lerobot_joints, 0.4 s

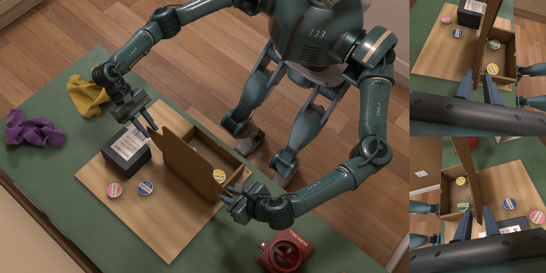R joints 76 27 -52 50 -76 91 -68, 612 -147 187, -2 72 -69, 100 0 -2, 22. L joints 89 33 -85 52 -50 79 -74, 609 154 187, 0 -71 -70, -100 0 0, 22. Torso joints 362. Base. Camera 957 352 1290, -35 -29 -89, -67 74 2
{"right_j1.pos": 76.4, "right_j2.pos": 26.9, "right_j3.pos": -51.9, "right_j4.pos": 49.9, "right_j5.pos": -76.2, "right_j6.pos": 91.1, "right_j7.pos": -68.4, "right_grip.pos": 20, "left_j1.pos": 89.4, "left_j2.pos": 33.0, "left_j3.pos": -84.9, "left_j4.pos": 52.3, "left_j5.pos": -50.1, "left_j6.pos": 79.2, "left_j7.pos": -73.9, "left_grip.pos": 20, "t1.pos": 362.5, "forward.pos": 0.0, "left.pos": 0.0, "turn_left.pos": 0.0}

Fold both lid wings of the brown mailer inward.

{"right_j1.pos": 76.4, "right_j2.pos": 26.9, "right_j3.pos": -51.9, "right_j4.pos": 49.9, "right_j5.pos": -76.2, "right_j6.pos": 91.1, "right_j7.pos": -68.4, "right_grip.pos": 15, "left_j1.pos": 89.4, "left_j2.pos": 33.0, "left_j3.pos": -84.8, "left_j4.pos": 52.2, "left_j5.pos": -49.9, "left_j6.pos": 79.4, "left_j7.pos": -74.0, "left_grip.pos": 15, "t1.pos": 362.5, "forward.pos": 0.1, "left.pos": 0.0, "turn_left.pos": 0.0}
